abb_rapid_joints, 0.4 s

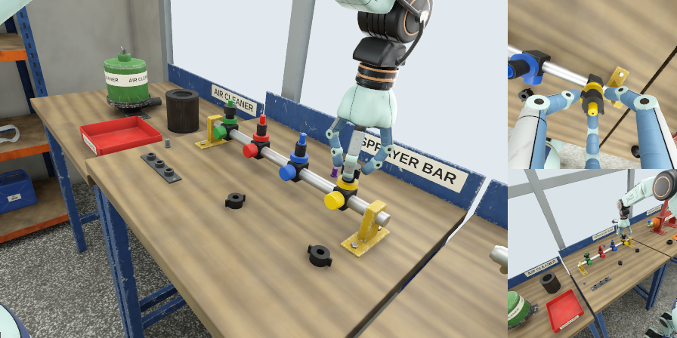R joints 12 38 72 2 63 85, 577 -127 126, -1 1 -100, -14 -99 0, 40, tips 0 -28 146, 26 14 146, -22 14 145. Torso joints 274. Base. Camera 94 -353 395, 62 60 -50, 73 -68 8
MoveAbsJ [12.3,38.1,71.7,2.1,63.3,85.0], vmax, fine, tool0;
g_MoveTo 39.7;
Set_thumb [0.0,-27.8,145.9];
Set_index [26.1,13.8,145.8];
Set_middle [-22.2,13.8,145.2];
Set_torso [274.3];
Set_base [0.0,0.0,0.0];

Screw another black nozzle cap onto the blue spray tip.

MoveAbsJ [12.4,36.5,71.0,2.0,65.5,82.0], vmax, fine, tool0;
g_MoveTo 51.6;
Set_thumb [0.0,-34.3,146.5];
Set_index [28.9,17.0,146.3];
Set_middle [-29.1,17.4,146.6];
Set_base [0.2,0.0,0.0];
